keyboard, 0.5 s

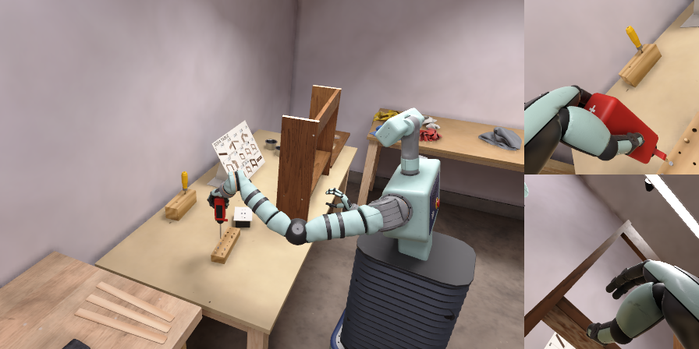R 350 917 1487, -94 10 34, -9 -99 4, 46, tips 13 10 104, 18 69 106, 4 68 105. L -142 832 1256, 1 99 12, 86 6 -51, 33, tips 29 -18 104, 14 -67 106, 2 -59 104. Base. Camera 1787, 2 47 88, 100 -4 0

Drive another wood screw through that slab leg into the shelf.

L> f11 w1 x15
